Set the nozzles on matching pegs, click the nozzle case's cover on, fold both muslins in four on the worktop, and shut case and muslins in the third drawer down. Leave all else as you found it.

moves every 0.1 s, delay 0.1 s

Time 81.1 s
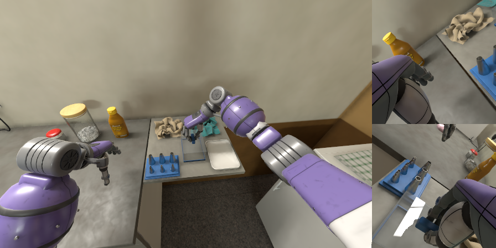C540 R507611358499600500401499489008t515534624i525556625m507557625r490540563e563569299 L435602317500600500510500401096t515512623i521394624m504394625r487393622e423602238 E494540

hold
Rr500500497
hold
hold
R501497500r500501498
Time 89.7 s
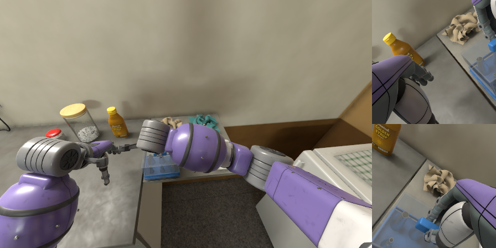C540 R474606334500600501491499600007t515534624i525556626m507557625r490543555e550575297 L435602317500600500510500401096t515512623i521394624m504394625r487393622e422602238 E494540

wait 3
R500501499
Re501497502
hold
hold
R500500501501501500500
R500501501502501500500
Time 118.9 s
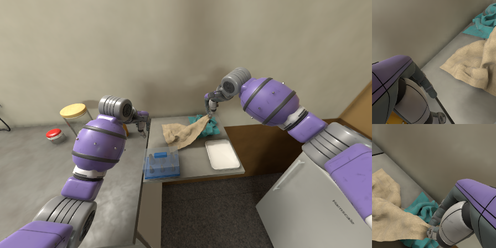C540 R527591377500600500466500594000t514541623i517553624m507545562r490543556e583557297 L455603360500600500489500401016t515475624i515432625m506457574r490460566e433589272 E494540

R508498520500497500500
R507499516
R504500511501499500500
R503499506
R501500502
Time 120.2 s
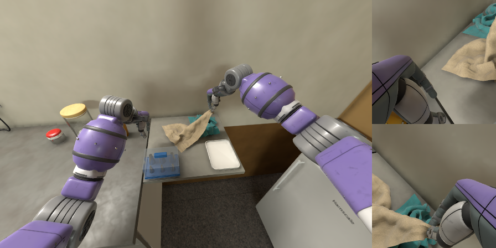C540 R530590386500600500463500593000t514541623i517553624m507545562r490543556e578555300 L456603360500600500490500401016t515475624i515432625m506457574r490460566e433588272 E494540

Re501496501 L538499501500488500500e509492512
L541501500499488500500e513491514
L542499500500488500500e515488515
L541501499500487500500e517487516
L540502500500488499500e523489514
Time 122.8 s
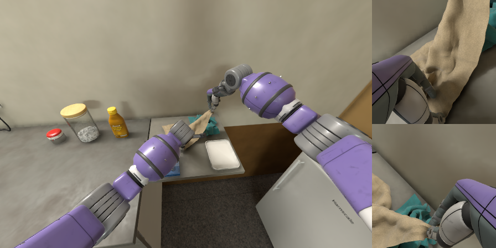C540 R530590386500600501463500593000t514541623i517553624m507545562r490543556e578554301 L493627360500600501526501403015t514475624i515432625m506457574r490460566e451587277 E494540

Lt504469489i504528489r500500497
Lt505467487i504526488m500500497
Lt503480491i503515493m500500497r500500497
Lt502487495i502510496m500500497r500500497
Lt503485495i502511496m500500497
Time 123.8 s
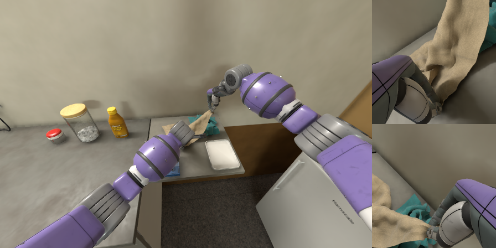C540 R530590386500600501463500593000t514541623i517553624m507545562r490543556e578554301 L493628360500600501526500403000t516458621i517448622m507457572r490459564e451587277 E494540

Lt503476488i504521488m500500497r500500497
Lt504475487i505522488m500500497r500500497
Lt504474487i504523487m500500497
Lm500500497r500499497
Lm500500497
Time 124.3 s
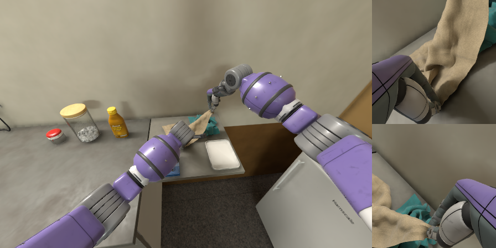C540 R530590386500600500463500593000t514541623i517553624m507545562r490543556e578554301 L493628360500600501526501403000t515457621i517448622m507456567r490459559e451588277 E494540

Lt504474486m500500497r500499498
Li504524487m500499498r500499498
hold
Lm500499499r500499499
hold
Lt506474486
hold
L499505499
L499502499
L499497500
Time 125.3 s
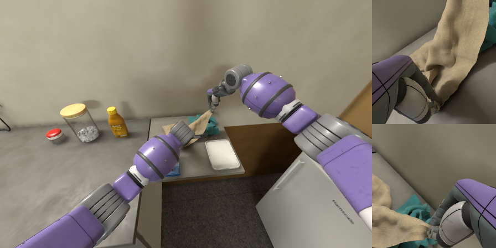C540 R530590386500600501463500593000t514541623i517553624m507545562r490543556e578554301 L493628360500600501526501403000t513456621i518449623m507455563r490457556e451588277 E494540

L498492502
L498487504i505525486
L498484505t502502503i499497502m499501511r500503510
L498484505
L498490503t502500502i500499502
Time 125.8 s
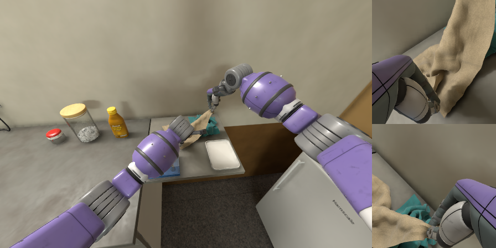C540 R530590386500600501463499593000t514541623i517553624m507545562r490543556e578554301 L492622361500600500526500403000t514457623i517446624m506457568r490460561e451585279 E494540

Li500503501m500500503
Li500504500
Lt502488496i502512495m500500499
Lt503479492i504520491m500500497r500500497
R500500500 L500500500t502485495i502513495
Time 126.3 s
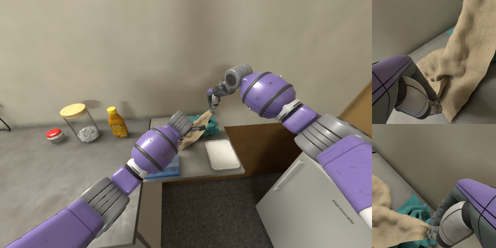C540 R530590386500600501463500593000t514541623i517553624m507545562r490543556e578554301 L492620361500600500526500403000t514458625i517447626m506457574r490460566e451585279 E494540

L501498501500503500500t502490496i502509496r500500498
L502496501500506500500t501498498i501504498m500500501r500500501
L502494502500510500500t501508500i500495500m500500502r500500503
L503492503500513500500t501506500i500497501m500500503
L503490503500514500500t501509500i499492501
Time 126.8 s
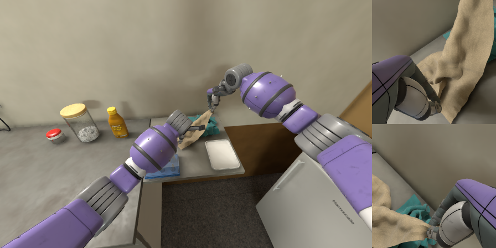C540 R530590386500600501463500593000t514541623i517553624m507545562r490543556e578554301 L492618362500600500518500402000t514459624i517446625m506456572r490460564e450584280 E494540

L503490503500514499500t500504500i499497500
L503490503500514499500t500507500i499493499
L503491503500514500500t500502501i499498500
L503492503500512500500t500505500i499494500
L502495502500508500500t500503500
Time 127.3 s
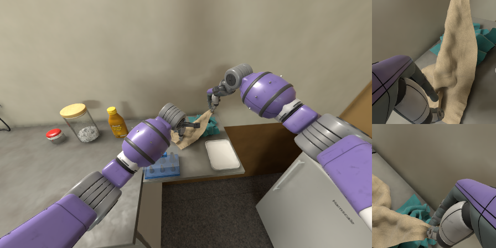C540 R530590386500600501463500593000t514541623i517553624m507545562r490543556e578554301 L494613364500600500491500400006t515468624i516438625m506456574r490460566e446582282 E494540

L501497501500504500500
hold
hold
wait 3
Lt500503501i500495501m500500502
Lt500513502i500483502m500501515r500501510
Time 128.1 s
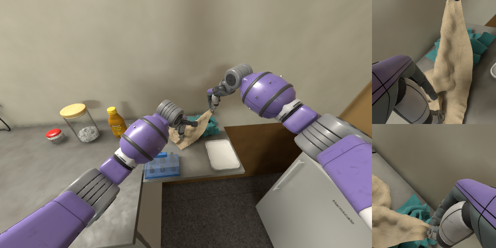C540 R530590386500600501463500593000t514541623i517553624m507545562r490543556e578554301 L495611364500600500484500401010t515471624i515435625m506456574r490460566e445580283 E494540

Lt500528502i502470501m498484538r499495533
Lt500535499i502468498m497452547r497463553
Lt501529496i506475496m498440533r498437544
Lm500454512r499447523
Lt500506498m501477500r499465502
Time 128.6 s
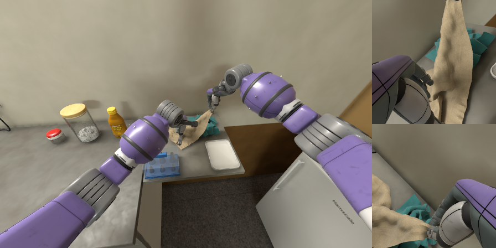C540 R530590386500600501463500593000t514541623i517553624m507545562r490543556e578554301 L495611364500600500484500401084t515506625i518399625m503416625r488429620e445581283 E494540

Li501499500r500486498
hold
Lr500497499
hold
Lt500498501i500503501m500503500r500502500
L500501500500501500500i500502501m500502501r500502500
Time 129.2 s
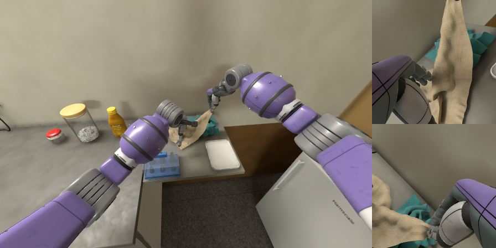C540 R530590386500600500463500593000t514541623i517553624m507545562r490543556e578554301 L495611364500600500484500401096t515512623i521394624m504394625r488393622e445581283 E494540

L501502500500502500500t500496501i500501500m500501500r500501500
L501503500500504500500i500502501m500501500r500503500
L501503500500505500500t500491502i500504501m500503500r500506500
L500503500500505500500t500496500i500501500r500502500
L501503500500506500500t500497500i500504500m500505500r500504500
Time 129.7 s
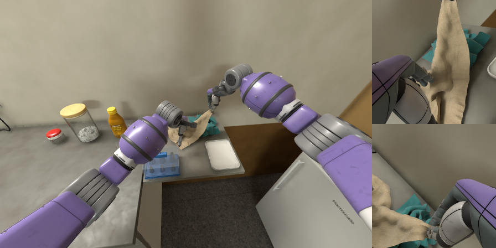C540 R530590386500600500463500593000t514541623i517553624m507545562r490543556e578554301 L495613364500600500478500403092t515505625i521400626m504397625r488399622e444581283 E494540

L501503501500506500500t500497500i500503500m500505500r500505500
L501503501500506499500t500497500i500504500m500505500r500505500
L501503501500506499500t500496500i500503500m500505500r500505500
L502504500500506500500t500496500i500503500m500505500r500505500
L502503500500505500500t500496500i500503500m500505500r500505500
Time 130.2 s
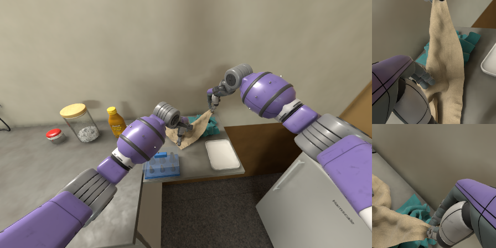C540 R530590386500600500463500593000t514541623i517553624m507545562r490543556e578554301 L496614365500600500467500406080t515500625i521405626m504405625r488405622e443580283 E494540

L501503500500505500500t500496500i500503500m500505500r500505500
L501503501500506500500t500496500i500508500m500505500r500505500
L501504501500506500500t500496500i500509500m500505500r500505500
L501503501500506500500t500496500i500509500m500505500r500505500
L501503500500506500500t500496500i500503500m500505500r500505500
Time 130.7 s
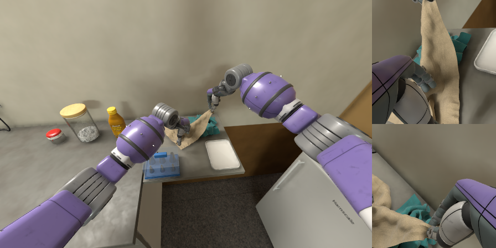C540 R530590386500600500463500593000t514541623i517553624m507545562r490543556e578554301 L497616365500600500457500410066t515494625i521415626m504412625r488413622e443580283 E494540

L501502500500505500500t500497500i500503500m500505500r500505500
L501502500500503500500t500496500i500504500m500505500r500504500
L501508500500502500500m500504500
L501517500t500496500
L500520500i500502500
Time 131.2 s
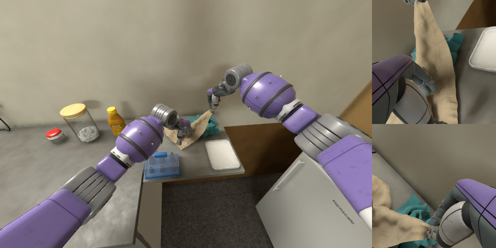C540 R530590386500600501463500593000t514541623i517553624m507545562r490543556e578554301 L497618365500600500451500413055t515489625i521420626m504419625r488419622e443580283 E494540

L500517500t501489499i500507499m500504499r500507500
L500513500t500498500i500500499m500501500r500501500
L500511500
L500508500
L500507500
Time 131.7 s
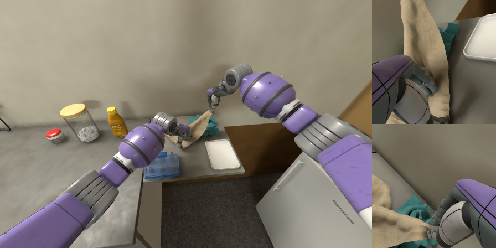C540 R530590386500600500463500593000t514541623i517553624m507545562r490543556e578554301 L497627365500600500451500413047t515484624i521423625m504421625r488422622e444582282 E494540

Lt500501500
L499505499t500501500
Lm499498500
hold
L499505499
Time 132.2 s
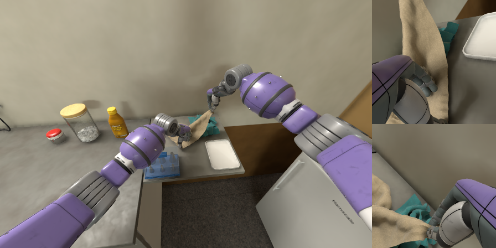C540 R530590386500600500463500593000t514541623i517553624m507545562r490543556e578554301 L497627365500600500451500413049t514485624i521421625m504421625r488421622e445582282 E494540

hold
Lt501500500m500499501
Lt501495499i500502500m500501500r500505500
Lt502485498i500508500m501504500
Lt502475495i500513498m501506499
Lt502478495i500514498m500507499r500503500
Lt501486496i500511498m500507499r500505500
Lt500498500i500504500r500507500
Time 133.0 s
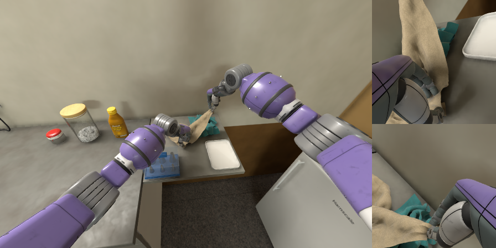C540 R530590386500600500463500593000t514541623i517553624m507545562r490543556e578554301 L497628365500600500451500413016t517462620i521434623m504428623r488426622e444582282 E494540

Lt499504503i500500501m500502501r500504500
Lt499511504i500495502m500499502r499500500
Lt499516504i500492502m500496502r500496500
Lt499515503i500491502r500495500
Lt499514502i500491501m500495501
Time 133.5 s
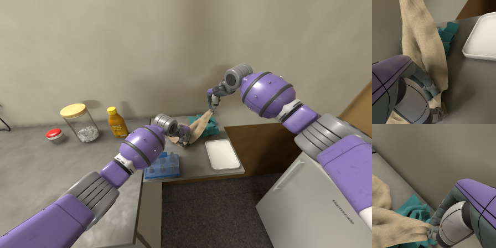C540 R530590386500600501463500593000t514541623i517553624m507545562r490543556e578554301 L497628365500600501451501413021t516468623i521434624m504431624r487430622e444582282 E494540

Lt499512502i500493501m500496501
Lt499511501
Lt500507501r500501500
Lt500498500i500502500m500501500r500505500
Lt501487498i500506499m500503499
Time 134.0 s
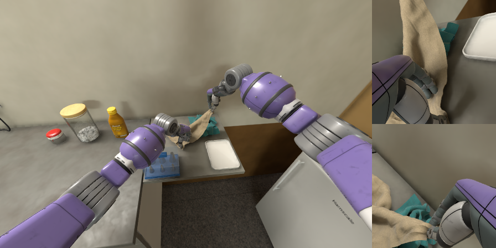C540 R530590386500600501463500593000t514541623i517553624m507545562r490543556e578554301 L497627365500600500451500413039t515480624i521425626m504426625r488426622e445582282 E494540

Lt502477495i500512498m500506499
Lt503471491i500515496m500508498
Lt503475491i500515496m500508498r500502500
Lt501490496i500508498r500504500
Lt499503503i500502501m500502501r500505500
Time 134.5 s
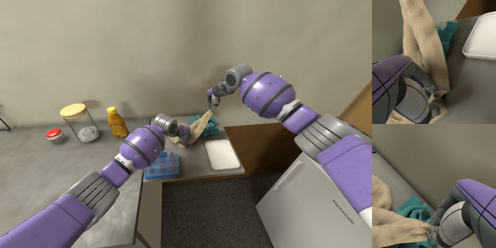C540 R530590386500600500463500593000t514541623i517553624m507545562r490543556e578554301 L497628365500600500451500413001t517453617i521439622m504434623r488431622e444582281 E494540

Lt499505503i500501501m500500501r500503500
Lt499511504i500499501m500499501r500501500
Lt499515505i500496502m500498502r500499500
Li500495502m500497502r500501500
Lt499506502r500502500
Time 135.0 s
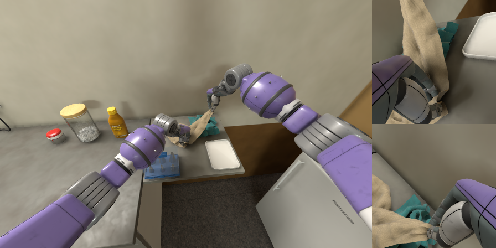C540 R530590386500600501463500593000t514541623i517553624m507545562r490543556e578554301 L497628365500600500451501413012t516464623i521438624m504436624r488435622e444582282 E494540

Lt500496500i500501500m500501500r500504500
Lt501490497i500505498m500503499
hold
Lt500496499i500503500r500502500
Lt499503501i500499501m500499501
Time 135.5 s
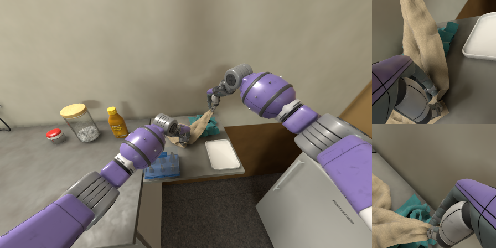C540 R530590386500600500463500593000t514541623i517553624m507545562r490543556e578554301 L497628365500600500451500413004t516458621i521440623m504438624r488439622e444582282 E494540

Lt499505502i500498501
Lr500501500
Lt500504501i500498501
Lt500504501i500498501
Li500497501
Lt500499500i500499500
Lt501494498i500502499m500501500
Lt501490497i500505499m500502500
hold
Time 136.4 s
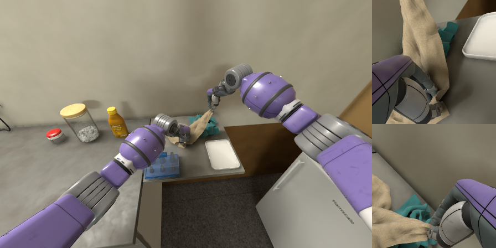C540 R530590386500600501463500593000t514541623i517553624m507545562r490543556e578554301 L497628365500600500451500413004t516458622i521440624m504438624r488441622e444582282 E494540

Lt501485494i499509497m500504499
Lt503479490i499514495m500506498r500501500
Lt503478488i499515494m500507497r500502500
Lt503477488i500516494
Lt503477487i500517493m500505498r500502500
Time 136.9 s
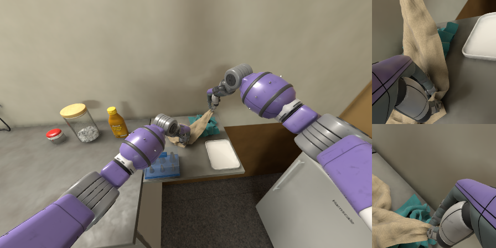C540 R530590386500600501463500593000t514541623i517553624m507545562r490543556e578554301 L497628365500600500451500413000t516454621i520441624m504443623r488442622e444582282 E494540

hold
Lt503477487i498518493
Lr500501500
hold
Lm501504499
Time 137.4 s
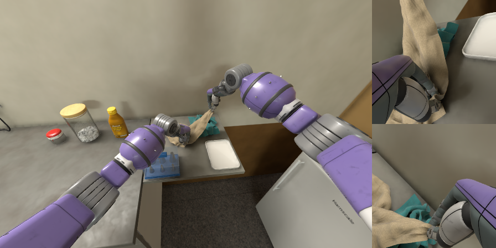C540 R530590386500600501463500593000t514541623i517553624m507545562r490543556e578554301 L497628365500600500451501413000t515454621i520441624m504445623r488444622e444582282 E494540

hold
Lt504476487
Li500519493r500501500
Lm500504498
hold
Lm500505498
Lt503475486i498519492r500501500
L499502499
L499498499
